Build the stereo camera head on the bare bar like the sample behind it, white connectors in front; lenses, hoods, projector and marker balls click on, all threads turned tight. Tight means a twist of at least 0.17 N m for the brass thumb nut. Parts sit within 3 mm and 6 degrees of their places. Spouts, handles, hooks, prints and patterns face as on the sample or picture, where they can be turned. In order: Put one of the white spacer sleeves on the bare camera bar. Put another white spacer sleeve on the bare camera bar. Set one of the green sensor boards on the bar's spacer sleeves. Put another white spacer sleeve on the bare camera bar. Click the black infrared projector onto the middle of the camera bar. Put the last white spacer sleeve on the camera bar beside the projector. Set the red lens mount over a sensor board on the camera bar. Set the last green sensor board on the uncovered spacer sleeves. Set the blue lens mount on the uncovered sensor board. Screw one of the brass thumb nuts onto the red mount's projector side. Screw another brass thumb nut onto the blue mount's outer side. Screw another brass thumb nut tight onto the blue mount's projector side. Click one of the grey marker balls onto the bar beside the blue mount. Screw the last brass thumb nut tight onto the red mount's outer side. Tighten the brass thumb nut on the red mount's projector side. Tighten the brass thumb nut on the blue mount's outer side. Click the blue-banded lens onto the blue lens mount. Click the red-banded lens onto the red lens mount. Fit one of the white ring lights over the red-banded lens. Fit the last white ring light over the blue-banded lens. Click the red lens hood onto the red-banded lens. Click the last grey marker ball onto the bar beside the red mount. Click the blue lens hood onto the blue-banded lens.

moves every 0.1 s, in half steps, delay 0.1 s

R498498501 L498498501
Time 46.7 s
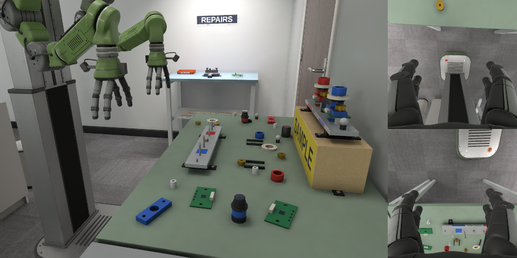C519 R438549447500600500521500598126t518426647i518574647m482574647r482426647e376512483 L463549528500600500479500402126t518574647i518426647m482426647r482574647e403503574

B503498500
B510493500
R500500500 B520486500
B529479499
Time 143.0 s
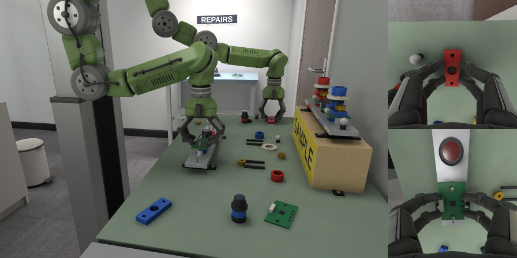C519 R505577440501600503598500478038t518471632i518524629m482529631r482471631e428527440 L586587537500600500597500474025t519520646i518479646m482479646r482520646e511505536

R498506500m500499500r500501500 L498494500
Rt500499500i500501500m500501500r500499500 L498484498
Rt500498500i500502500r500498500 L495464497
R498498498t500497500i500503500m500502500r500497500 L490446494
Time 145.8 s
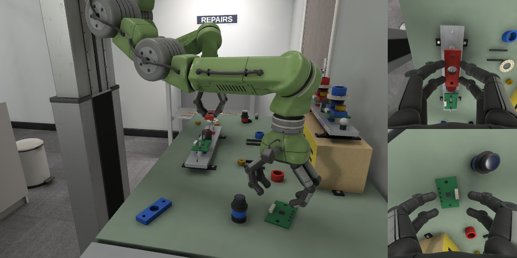C519 R545583372499600501418499557055t518464636i518535635m482536635r482464635e480510413 L514563480502600500597498478025t519520646i518479646m482479646r482520646e460509536

R503512497
R500502502
R499500504498500498500
hold
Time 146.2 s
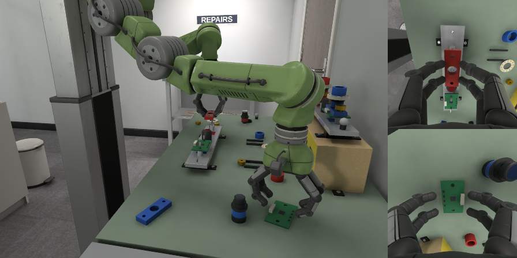C519 R545585371500600500416500554055t518464636i518535635m482536635r482464635e481510412 L514563480502600500597498478025t519520646i518479646m482479646r482520646e460509536

hold
hold
hold
R499498504 L498500502
hold
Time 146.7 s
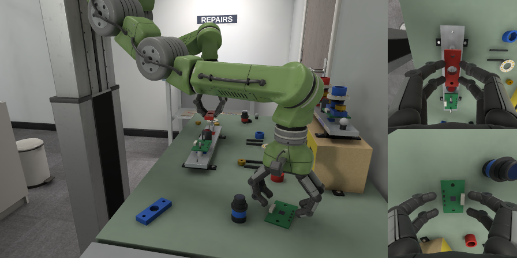C519 R546585371500600500416500554055t518464636i518535635m482536635r482464635e481510413 L514563480502600500597498478025t519520646i518479646m482479646r482520646e460509536

hold
hold
L498498502
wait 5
R496496501
hold
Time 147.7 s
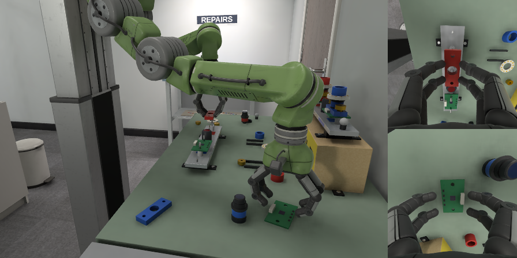C519 R545585372500600500416500554055t518464636i518535635m482536635r482464635e481510413 L514563480502600500597498478025t519520646i518479646m482479646r482520646e460509536

hold
Re507484496
Re505484497
hold
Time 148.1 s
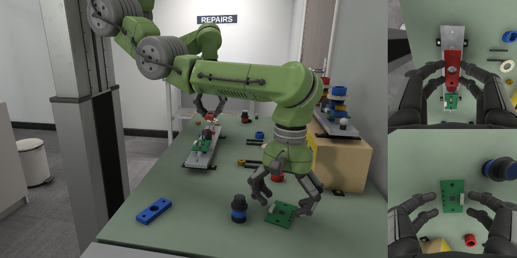C519 R545585371500600500416500554055t518464636i518535635m482536635r482464635e481510413 L514563480502600500597498478025t519520646i518479646m482479646r482520646e460509536

hold
R498504502
R499508504
R499516504
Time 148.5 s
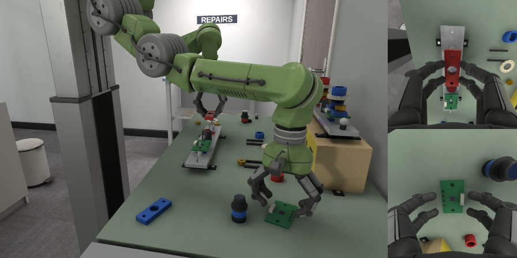C519 R545586372500600500416500554055t518464636i518535635m482536635r482464635e481509412 L514563480502600500597498478025t519520646i518479646m482479646r482520646e460509536

R499520504
R498518502
R498512502t500502497i500497496m500497496r500503496
R498510500t500506495i500495495m500495495r500505495
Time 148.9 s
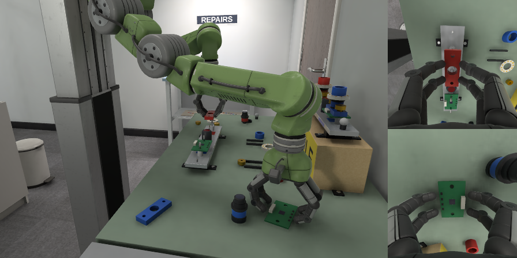C519 R545590372500600500416500554055t518465635i518535635m482535635r482464635e481509412 L514563480502600500597498478025t519520646i518479646m482479646r482520646e460509536

R498510502m500495496r500505496
Rt500503498i500496499m500496499r500505499
Ri500495500m500495500r500505500
Rt500497503i500499500m500499500r500501500
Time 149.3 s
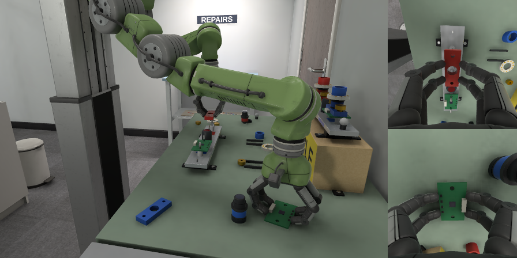C519 R545591372500600500416500554044t518470631i518530631m482530631r482470631e482509412 L514563480502600500597498478025t519520646i518479646m482479646r482520646e460509536

Rt500500502i500496498m500496498r500504498
Rt500501501i500496498m500496498r500505498
Rm500495498
hold
Rt500501501
Rm500496499
R498492500r500505498 L501498504
R497478503t500501500 L506498507
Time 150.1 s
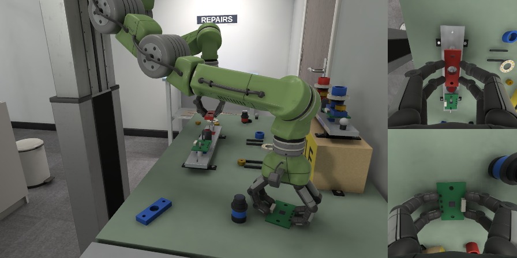C519 R545591372501600500416501554044t518469633i518528630m482529630r482471631e482509412 L514563480502600500597498478025t519520646i518479646m482479646r482520646e460509536

R496446511 L518498517
R492416526500498500500 L531498528
R482404559500494500500 L546498543
R473410592500492502500 L559498555
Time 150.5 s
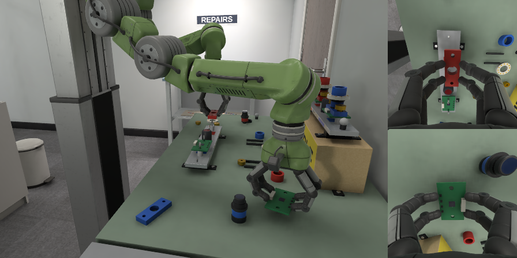C519 R545581374501600500415501553044t518469633i518528630m482529630r482471631e478510415 L518563483502600500597498478025t519520646i518479646m482479646r482520646e460509536

R466436616500490502500 L567500561
R463464629500490502500 L571500562
R462488633500488502500 L573498564
R462496633502488502500 L573498562
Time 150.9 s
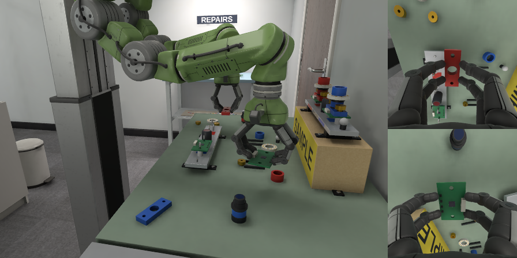C519 R537567400501600499412501547044t518469633i518528630m482529630r482471631e464514430 L534563497501600499597498478025t519520646i518479646m482479646r482520646e466508533

R461500631502488502500 L571498560
R461500631502488502500 L565498555
R460500632502488500500 L553498546i499520493r499481492
R460500632502488500500 L538498533
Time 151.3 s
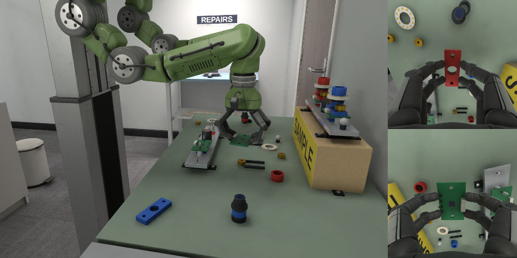C519 R530567428501600499408501539044t518469633i518528630m482528630r482471631e452517438 L549563509501600499597498478025t519520646i518479646m482479646r482520646e475507532

R460500634500488500500 L521498520
R460500632502488502500 L508498510
R460500632502490502500
R461500629502490500500
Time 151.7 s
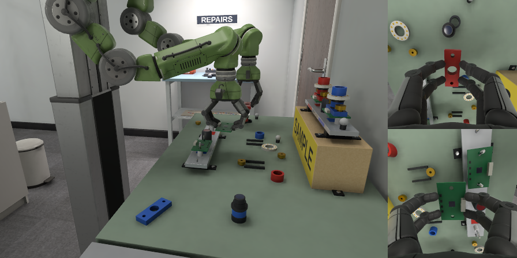C519 R521567456501600499405501531044t518469633i518528630m482528630r482471631e446518441 L553563513502600499597498478025t519520646i518479646m482479646r482520646e477507532

R465502618502490500500
R471504601502490500500 Lm499520493r499481493
R480510568
R487516536502496502500
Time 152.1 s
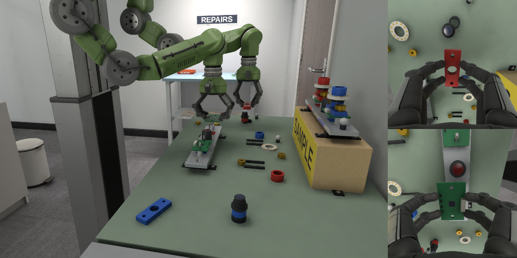C519 R515568477502600498403502525044t518469633i518528630m482528630r482471631e447519444 L553563513502600500597498478025t519520646i518479646m482479646r482520646e477507532

R493512514
R497504503t500502499
hold
R498500498502500500500i500497500
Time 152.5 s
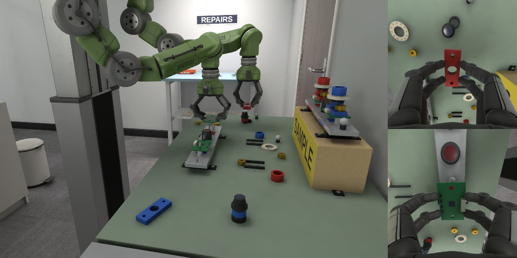C519 R514570481501600499403501523043t518469633i518528630m482529630r482471631e447519445 L553563513502600500597498478025t519520646i518479646m482479646r482520646e477507532

R498498500t500501500
Rt500503497i500495500m500496500r500504500
Rt500504496
R500500498i500496499
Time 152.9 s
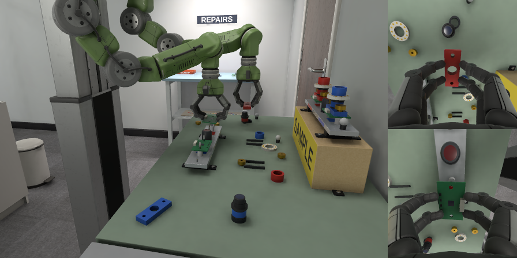C519 R514570482501600499403501523043t518468633i518527630m482526630r482476629e447519444 L553563513502600500597498478025t519520646i518479646m482479646r482520646e477507532

L498496498
hold
L498498498
hold
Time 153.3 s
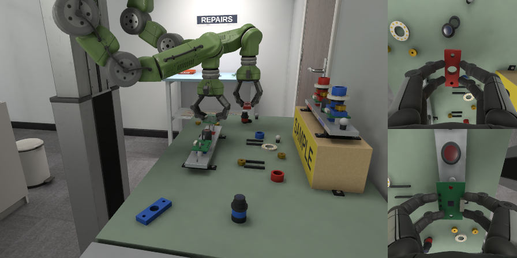C519 R514570481501600499403501523043t518468631i518527631m482526631r482478629e447519444 L553563513502600500597498478025t519520646i518479646m482479646r482520646e477507532

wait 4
R496500499500498498500
R494502499
R494504499499496496500
R496504499
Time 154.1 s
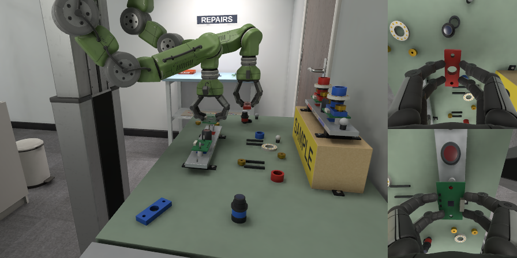C519 R514571481502600499402503521043t518468631i518527631m482526631r482478629e446520444 L553563513502600500597498478025t519520646i518479646m482479646r482520646e477507532

R496506499500498498500
R498510500t500504499i500495498m500496498
R498512500
R498510500
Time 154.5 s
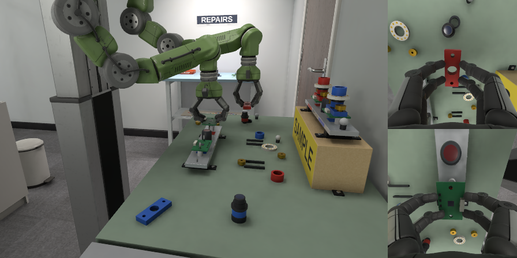C519 R514572481503600499402503520043t518468631i518527631m482526630r482478629e445520444 L553563513502600500597498478025t519520646i518479646m482479646r482520646e477507532

R498506500
hold
hold
hold
R498504498
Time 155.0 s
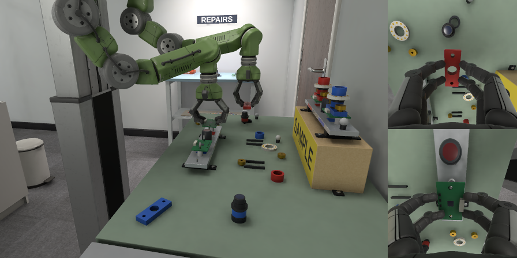C519 R513574481503600499402503520043t518468631i518526630m482526630r482478629e445521444 L553563513502600500597498478025t519520646i518479646m482479646r482520646e477507532

R498510498
R500514498
R498516500
R498514500
